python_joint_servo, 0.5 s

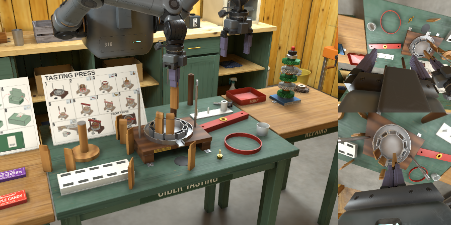R joints 121 -7 -110 84 -70 33 147, 452 91 1056, 1 1 -100, -56 83 0, 6. L joints 145 32 -140 89 -78 44 131, 518 315 1175, 0 0 -100, 0 -100 0, 94. Torso joints 549. Base. Camera 1594 -433 1518, -83 36 -42, 40 92 1
right.servo_j([2.113, -0.115, -1.917, 1.459, -1.215, 0.568, 2.559])
right.gripper.move(0.006)
left.servo_j([2.526, 0.560, -2.442, 1.551, -1.360, 0.769, 2.291])
left.gripper.move(0.094)
torso.move(0.549)
base.move(0.000, 0.000, 0.000)

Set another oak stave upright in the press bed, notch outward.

right.servo_j([1.985, -0.192, -1.887, 1.531, -1.183, 0.410, 2.690])
right.gripper.move(0.000)
left.servo_j([2.526, 0.560, -2.442, 1.552, -1.360, 0.768, 2.291])
